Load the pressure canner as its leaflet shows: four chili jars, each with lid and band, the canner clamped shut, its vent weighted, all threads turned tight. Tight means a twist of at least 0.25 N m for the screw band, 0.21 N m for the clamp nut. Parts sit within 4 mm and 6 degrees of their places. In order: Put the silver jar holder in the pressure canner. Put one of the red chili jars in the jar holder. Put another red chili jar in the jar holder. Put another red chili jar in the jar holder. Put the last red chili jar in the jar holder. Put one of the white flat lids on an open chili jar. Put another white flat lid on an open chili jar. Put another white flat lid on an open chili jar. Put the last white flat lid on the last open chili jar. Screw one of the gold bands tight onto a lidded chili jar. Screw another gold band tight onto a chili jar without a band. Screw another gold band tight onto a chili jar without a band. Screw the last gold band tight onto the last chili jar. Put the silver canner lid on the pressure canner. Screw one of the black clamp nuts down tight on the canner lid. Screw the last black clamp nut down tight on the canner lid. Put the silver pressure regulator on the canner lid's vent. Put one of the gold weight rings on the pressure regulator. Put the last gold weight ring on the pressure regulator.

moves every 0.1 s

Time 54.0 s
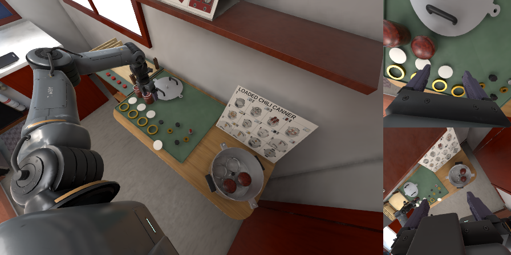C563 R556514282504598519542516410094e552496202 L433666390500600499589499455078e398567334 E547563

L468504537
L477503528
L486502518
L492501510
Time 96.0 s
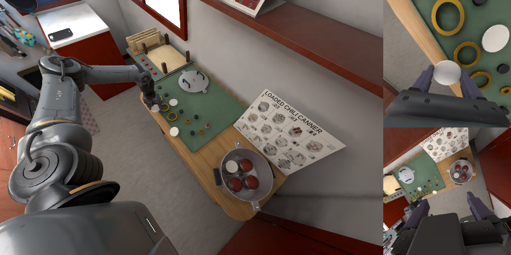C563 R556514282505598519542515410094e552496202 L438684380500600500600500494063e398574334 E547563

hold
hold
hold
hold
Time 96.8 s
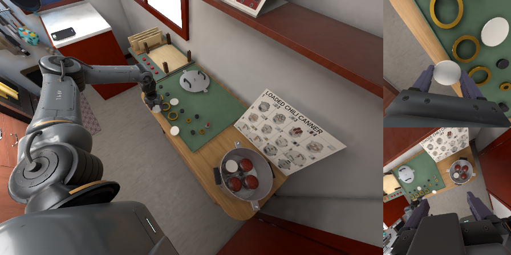C563 R556514282504598519542516410094e552496202 L442683378500600500600500492063e398573334 E547563

L535489474500505500500
L543487470500506500500
L547486468499506500500
L548486467499506500500
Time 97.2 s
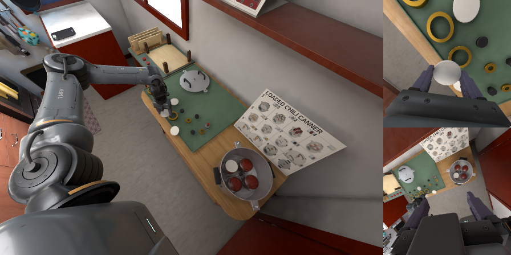C563 R556514282504598519542516410094e552496202 L460678365500600500599500484063e403573336 E547563

L547486466500506500500e527496511
L548486466500506500500e531494511
L548486467500506500500e536496511
L547486467499506500500e539496510
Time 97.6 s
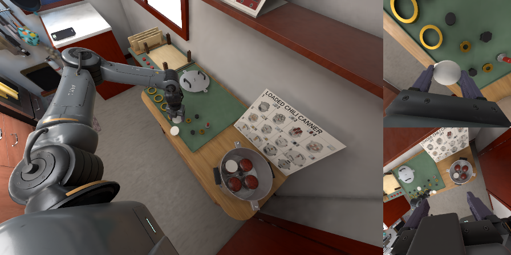C563 R556515282505598519542516410094e552496202 L479672352500600501597500476063e416571341 E547563

L547486466499506500500
L547486466500506500500
L547487466500506500500
L548486467500506500500e549494500
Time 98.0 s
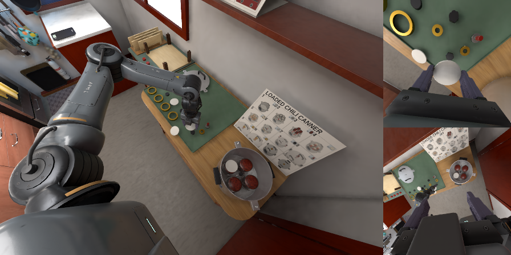C563 R556515282505598519542516410094e552496202 L500666337500600500595500467063e435570343 E547563

L548486467499506500500e552485497
L548486467499506500500e555479492
L547486467500506500500e555477487
L547486466500507500500e552484484
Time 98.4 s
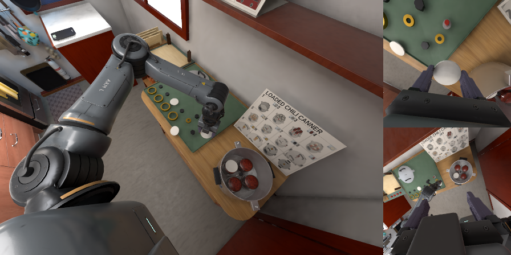C563 R556514282505598519542516410094e552496202 L524659321500600500591500458063e459561340 E547563

L547486467500507500500e548489482
L548488467500506499500e549485476
L549490466500506499500e548486472
L548493466500506500500e547496469
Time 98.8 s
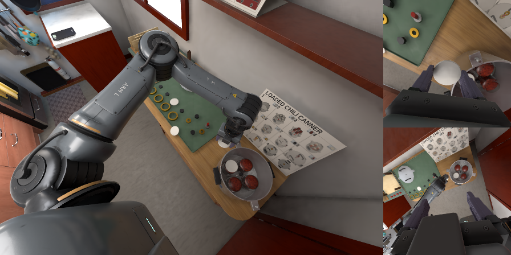C563 R556515282505598519542516410094e552496202 L545654306500600500586500449063e482556330 E547563

L548496466500506500500e545501466
L548502466500506500500e544506462
L547509467500506499500e542509458
L540522471500505499500e535517461
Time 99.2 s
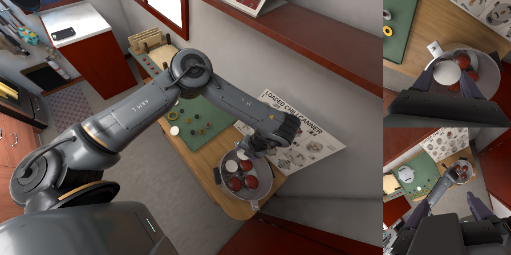C563 R556514282505598519542516410094e552496202 L566654291499600500581500441063e502558313 E547563

L530532478500504499500
L518532487
L508526496501501499500
L502517500
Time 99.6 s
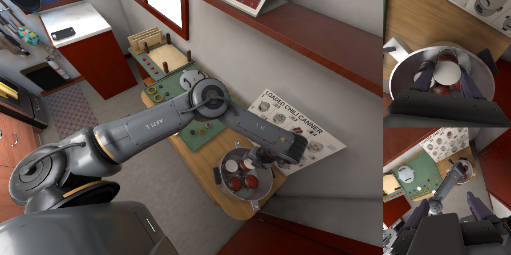C563 R556514282504598519542516410094e552496202 L576667284500600500578500438063e510567302 E547563

L500510501500500500500
hold
hold
hold
hold
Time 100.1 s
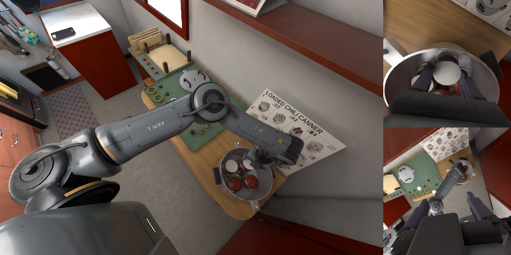C563 R556514282504598519542516410094e552496202 L576670285500600500578500438063e510569301 E547563

hold
L499500501
hold
hold
hold
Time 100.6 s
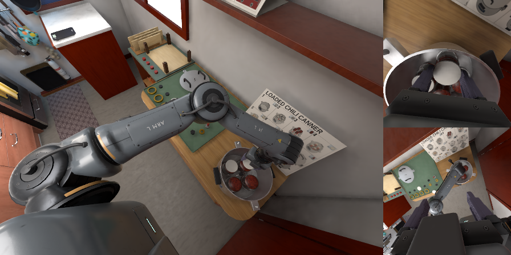C563 R556514282504598519542516410094e552496202 L575670285500600500578500438063e510569302 E547563

L500507499
L500513499
L500513499
L501509500
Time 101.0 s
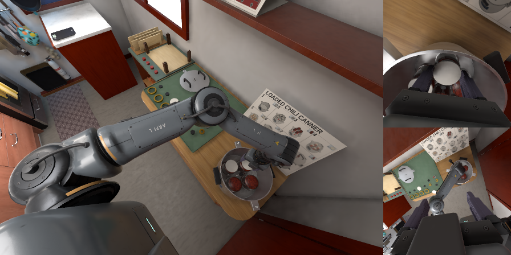C563 R556514282504598519542516410094e552496202 L575674285500600500578500438063e511571301 E547563

L500507500
L500505500
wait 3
L499501500500500500517
hold
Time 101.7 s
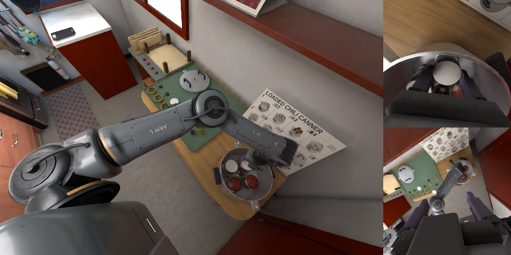C563 R556514282504598519542516410094e552496202 L576676284500600500578500438063e511573300 E547563

hold
L500501500
hold
hold
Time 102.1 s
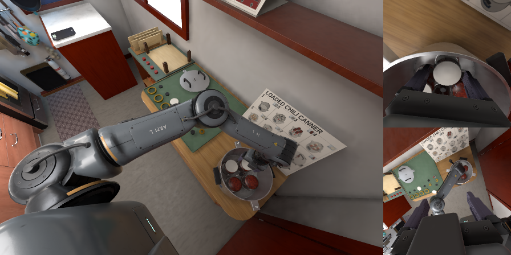C563 R556514282504598519542516410094e552496202 L575676285500600500578500438080e511573300 E547563

L500495500
L500485501
L498473503
L494461506
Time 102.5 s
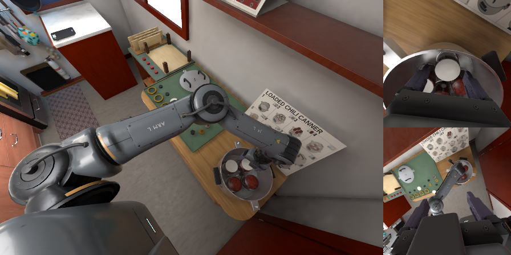C563 R556514282504598519542516410094e552496202 L575669285500600500578500438080e510569302 E547563

L487455514
L479457524
L470468534
L464482541
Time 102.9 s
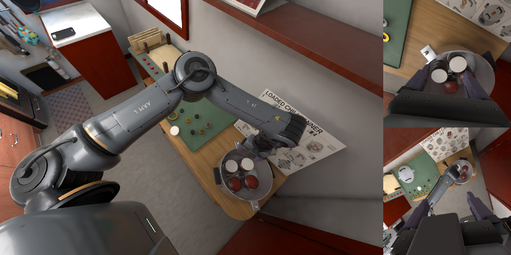C563 R556514282504598519542516410094e552496202 L566652295501600500578500438080e500556315 E547563

L460494543
L460501544
L460506545
L460509545500501501500
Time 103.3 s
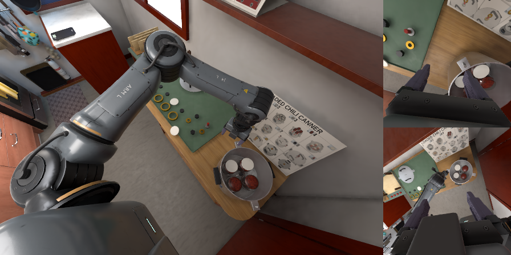C563 R556514282504598519542516410094e552496202 L548651315501600500578500438080e481555330 E547563

L460511544
L460513543
L460515544e462503516
L461517543e464504513
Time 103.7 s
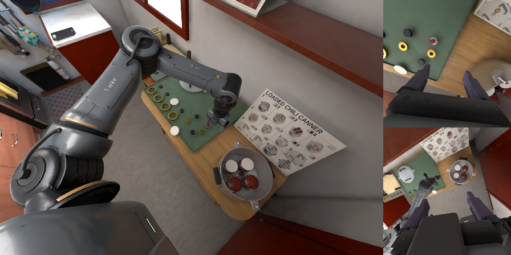C563 R556514282504598519542516410094e552496202 L533656332500600500578500437080e464556338 E547563

L462517543e465507511
L462518543e469507508
L462518543e469506507
L462518543
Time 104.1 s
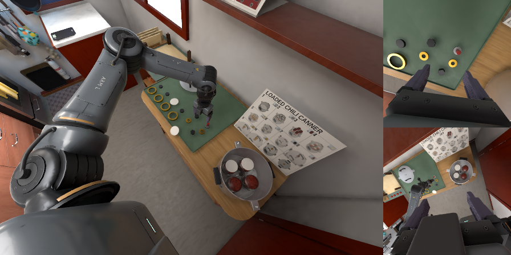C563 R556514282504598519542516410094e552496202 L516664351500600500578500437080e450560342 E547563

L461518543e471515505
L461518543
L461518543
L462517543e484514501
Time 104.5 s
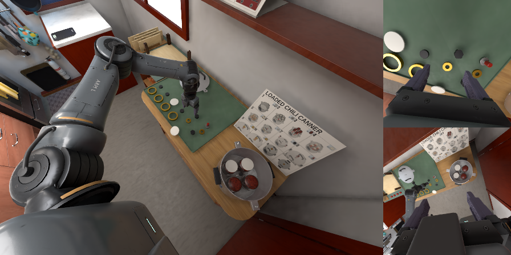C563 R556515282504598519542516410094e552496202 L496673372499600500578500437080e439566343 E547563

L462517543e487517500
L461518543
L463517542
L464517540e504520499
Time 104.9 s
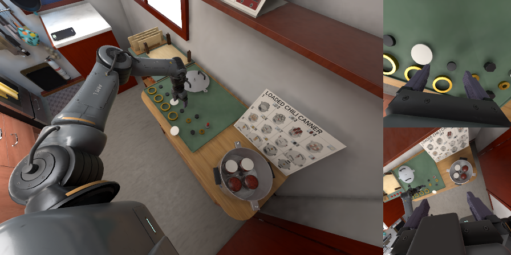C563 R556515282504598519542516410094e552496202 L479681391500600500578500437080e437573343 E547563

L470514534
L477510525
L486506517501501500500
L492504510
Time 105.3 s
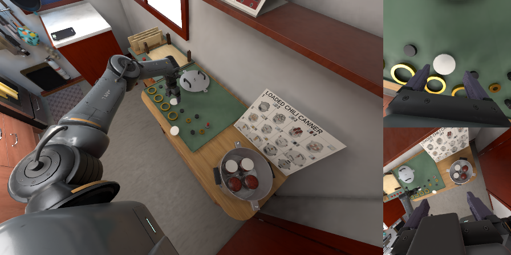C563 R556514282504598519542516410094e552496202 L469685402500600500578500437080e440580343 E547563

L497502504
hold
hold
hold
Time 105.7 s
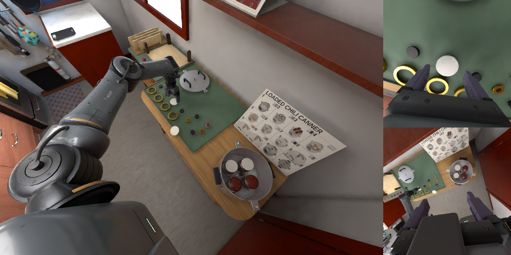C563 R556514282504598519542516410094e552496202 L467686404500600500577500436080e441580343 E547563

L500509501
L500519501
L501520499
L500516500
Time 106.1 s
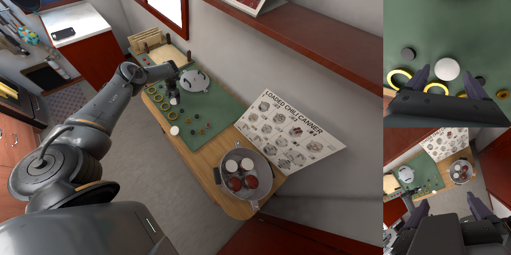C563 R556514282505598519542516410094e552496202 L467692404500600500577500437080e445585341 E547563

L500511501
L500507500
hold
hold
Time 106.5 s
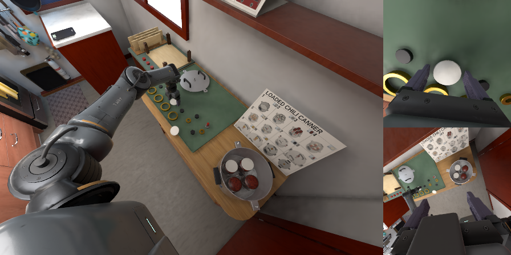C563 R556514282504598519542516410094e552496202 L467695404500600500577501437080e447588341 E547563

hold
L500500501500500500460
L500500501500500500460
L500500500500500500460
hold
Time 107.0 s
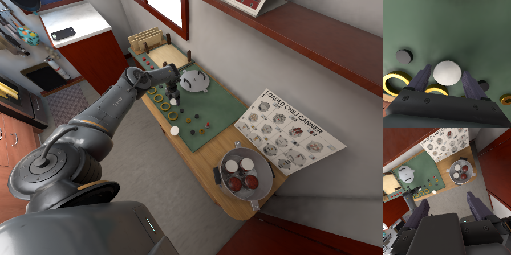C563 R556514282504598519542516410094e552496202 L467695404500600500577501436075e447589340 E547563

L500500500500500500460
L500500499500500499490
L501496497500500500490
L503488495500500500490
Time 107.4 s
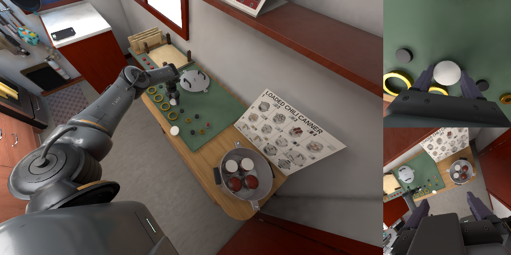C563 R556514282504598519542516410094e552496202 L467695404500600500577500437063e445587341 E547563

L510481486
L515477473
L523477462499499500500
L528479455
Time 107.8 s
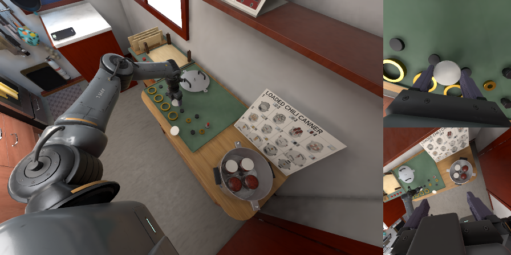C563 R556514282504598519542516410094e552496202 L474685393500600501578500437063e434577343 E547563

L530481451
L531483449e493487500
L531485449e501489501
L531485449
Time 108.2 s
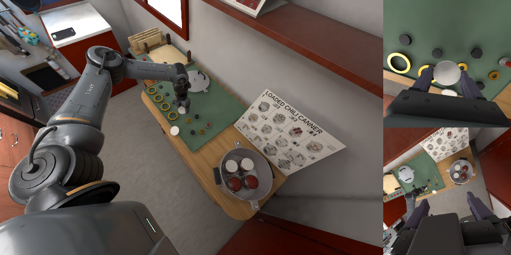C563 R556515282504598519542516410094e552496202 L488678371500600501578500437063e430572343 E547563

L531485449
L531485450
L531485450
L531484450
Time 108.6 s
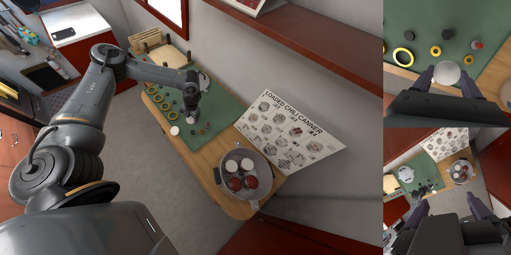C563 R556515282504598519542516410094e552496202 L502671349500600500578500437063e435570343 E547563

L531484449e529493500
L531485450e533492499
L531485450e536494496
L530485449e542487492
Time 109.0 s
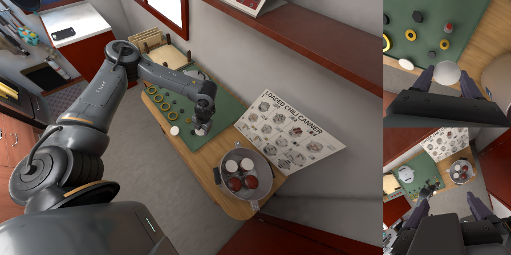C563 R556515282504598519542516410094e552496202 L515664326500600500578500437063e450567343 E547563

L531486450e545485489
L531488450e547483485
L531489448e548485481
L531490449e548491477
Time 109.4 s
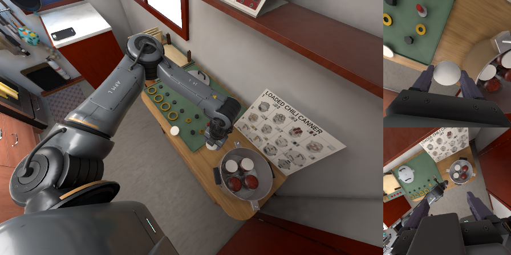C563 R556515282505598519542516410094e552496202 L528659307500600500578500437063e471560336 E547563

L532493449e548487472
L532495449500499500500e547490469
L532498448e545498466
L531502448
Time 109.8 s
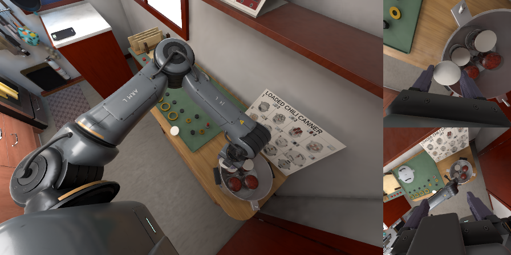C563 R556514282505598519542516410094e552496202 L544656281500600500579500438063e492557323 E547563

L529509451
L527519456
L520526467
L511526482
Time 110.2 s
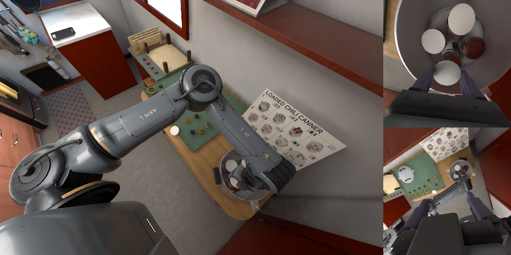C563 R556514282505598519542515410094e552496202 L555663262499600500578501438063e506564307 E547563

L505520494
L502513498
L500506500
L500502500
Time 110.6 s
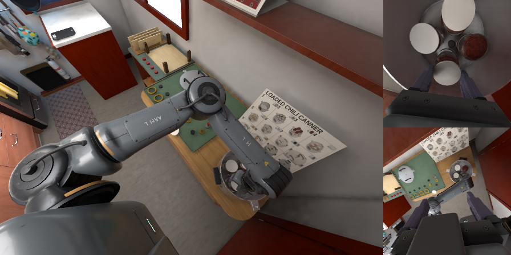C563 R556514282504598519542516410094e552496202 L556669260500600500578500438063e508568305 E547563

hold
L500500500
hold
L500503501
L500510501
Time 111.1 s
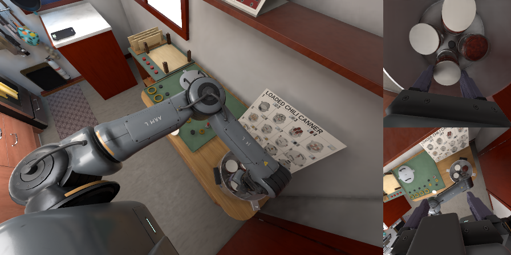C563 R556514282504598519542516410094e552496202 L557671260500600500578500438063e508568305 E547563

L500513500
L500511500
L501508501
L501506500
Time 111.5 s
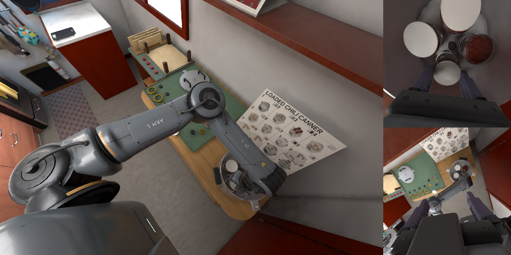C563 R556514282504598519542516410094e552496202 L557675260500600500578500438063e509571304 E547563

L500503500
hold
hold
L500501500500500500517
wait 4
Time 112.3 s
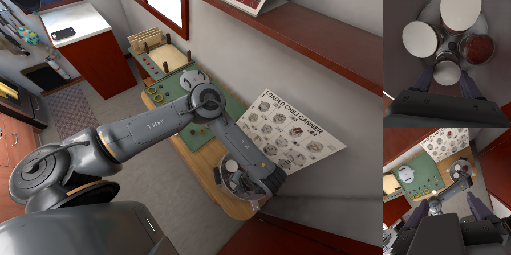C563 R556514282504598519542516410094e552496202 L557675260500600500578500438063e509572304 E547563

hold
hold
hold
hold
hold
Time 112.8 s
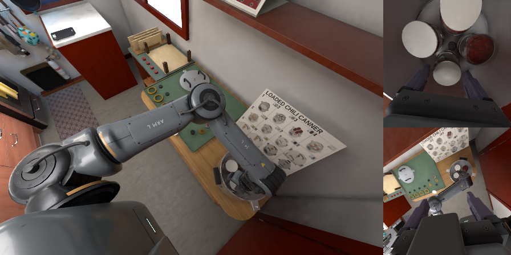C563 R556514282504598519542516410094e552496202 L557676260500600500578500438080e509572304 E547563

L500495500
L499486501
L496474504
L491463508500501500500e490474514
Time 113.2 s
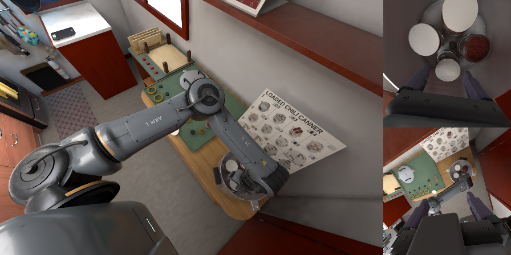C563 R556514282504598519542516410094e552496202 L556671261500600500578500438080e507568306 E547563

L483460516500502500500e483470521
L472465526501503499500e473472530
L462475533502504498500e464477536
L459487538502504497500
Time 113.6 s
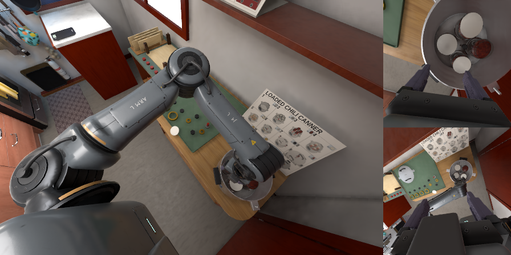C563 R556514282504598519542516410094e552496202 L544655272503600502576499434080e496556319 E547563

L457497540503504496500
L456503541504504495500
L457508540505504494500
L457511540506504494500e448503526
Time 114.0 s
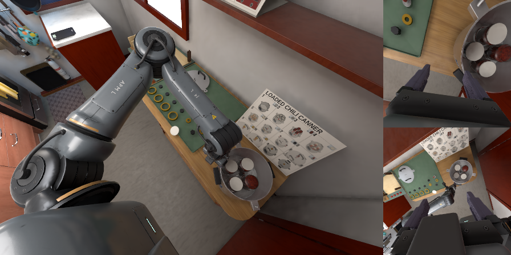C563 R556514282504598519542516410094e552496202 L525655289511599507571497430080e474555334 E547563

L458513540506504494500e443505523
L459515540506504493500e436510520
L459518539505504493500e428517516
L459520538505504494500e423518509
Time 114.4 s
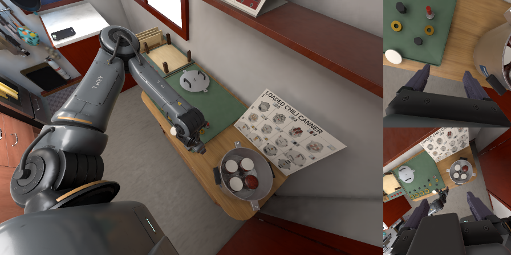C563 R556515282504598519542516410094e552496202 L507662307522596515566496425080e445560343 E547563

L460521538506503494500
L461521536505503495500
L461521536504504496500e414525478
L460522536504504497500e418527469
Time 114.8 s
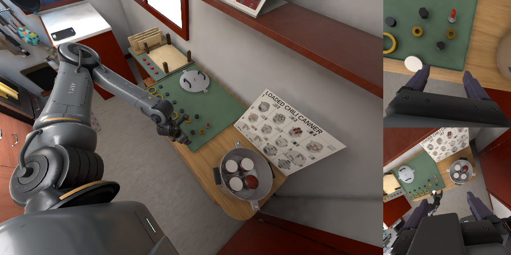C563 R556515282504598519542516410094e552496202 L489671323530593520562497422080e409570339 E547563

L459523536503503498500e433518467
L462524536502503499500
L469522530502503500500
L478519520502503500500
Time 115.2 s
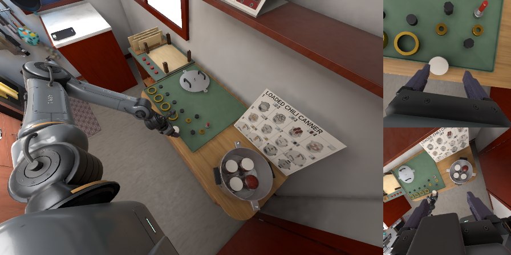C563 R556514282504598519542516410094e552496202 L473681338532592522558499419080e387574327 E547563

L487515511
L494510505
L498506502
hold
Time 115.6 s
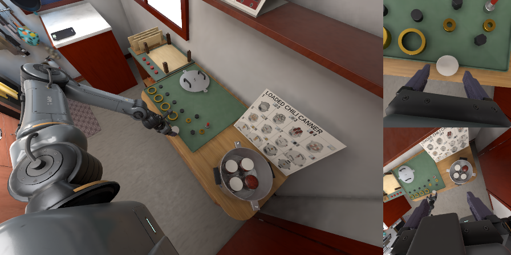C563 R556514282504598519542516410094e552496202 L469686341532592523557500418080e386575326 E547563

hold
hold
hold
L504507502500497500500
L507515504499494499500
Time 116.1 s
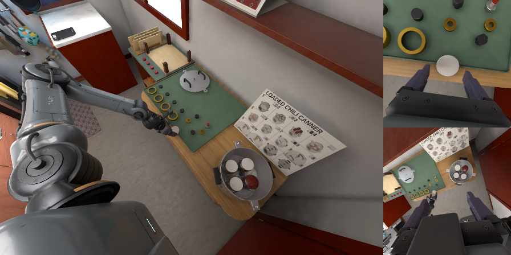C563 R556514282504598519542516410094e552496202 L469688341532592523559500419080e388575328 E547563

L508516504500495499500
L505514504501497500500
L504510503
L502506501
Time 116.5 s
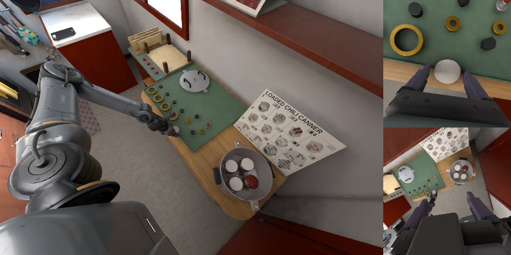C563 R556514282505598519542516410094e552496202 L472694343531592525563500422080e394578331 E547563

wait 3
L500500500500500500460
L500500500500500500460
L500500500500500500460
hold
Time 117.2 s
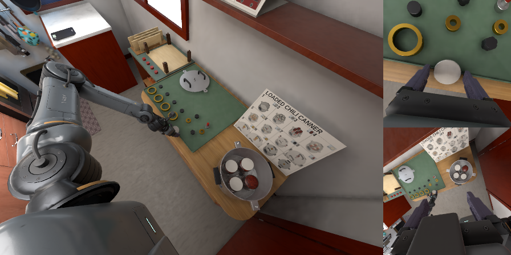C563 R556514282504598519542516410094e552496202 L472695343531592525563500422077e395578332 E547563

hold
L500500500500500500460
L500500500500500500490
L500500500500500500490
L502495499500500500490
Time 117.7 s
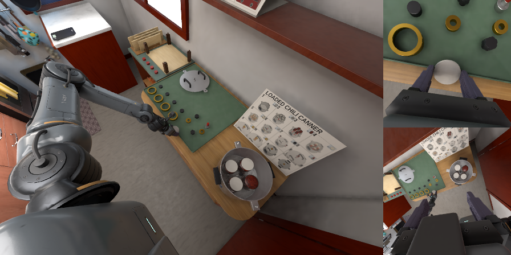C563 R556514282504598519542516410094e552496202 L472695343531592525563500422064e395578332 E547563

L506487496501501501500
L514480490502505502500
L525475482503509502500
L535472475503511503500
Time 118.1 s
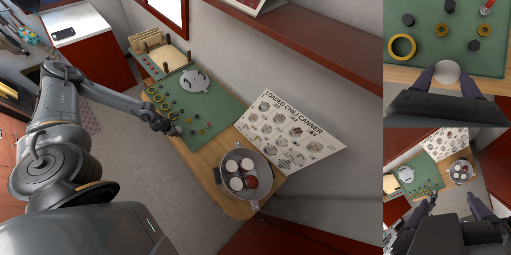C563 R556514282504598519542516410094e552496202 L479686339531591526557503418064e396577332 E547563

L541473470503513505500
L544473467503515507500
L545475466502515508500
L545476466501515509500
